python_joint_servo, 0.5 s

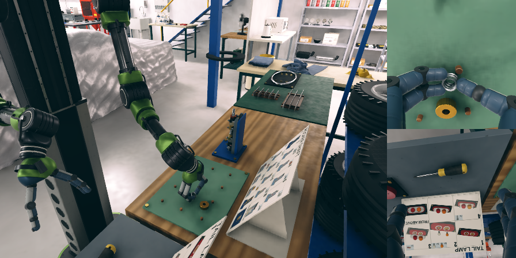R joints 0 -41 137 -44 -68 -70, 335 -291 1079, 57 0 -82, 0 100 0, 126, tips 0 -75 146, 12 74 147, -12 74 147. L joints -26 16 63 -40 -85 -74, 537 79 896, 5 -2 -100, 29 96 0, 12, tips 0 15 128, 12 -14 131, -12 -14 131. Torso joints 829. Base. Camera 875 -511 1581, -44 75 -49, 86 51 1
right.servo_j([-0.004, -0.719, 2.395, -0.762, -1.192, -1.227])
right.gripper.move(0.126)
right.move_thumb(0.000, -0.075, 0.146)
right.move_index(0.012, 0.074, 0.147)
right.move_middle(-0.012, 0.074, 0.147)
left.servo_j([-0.450, 0.284, 1.095, -0.699, -1.478, -1.296])
left.gripper.move(0.012)
left.move_thumb(0.000, 0.015, 0.128)
left.move_index(0.012, -0.014, 0.131)
left.move_middle(-0.012, -0.014, 0.131)
torso.move(0.829)
base.move(0.000, 0.000, 0.000)

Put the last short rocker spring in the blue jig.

left.servo_j([-0.276, 0.156, 1.550, -0.697, -1.621, -1.632])
left.gripper.move(0.000)
left.move_thumb(0.000, 0.011, 0.126)
left.move_index(0.012, -0.010, 0.129)
left.move_middle(-0.012, -0.010, 0.128)
